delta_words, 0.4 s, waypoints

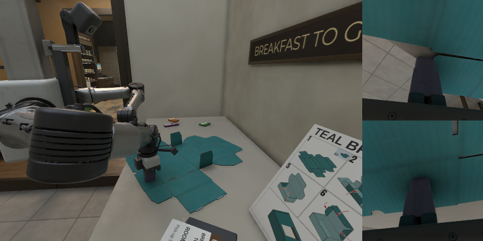R -124 394 531, 0 100 0, 53 0 -85, 0. L -269 394 778, 0 100 0, 53 0 -85, 0. Base. Camera 408, 0 30 95, 100 2 0

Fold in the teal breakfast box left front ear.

R down 10 away 2 tipaway 0 L right 4 up 24 near 6 tipnear 12 tipright 7
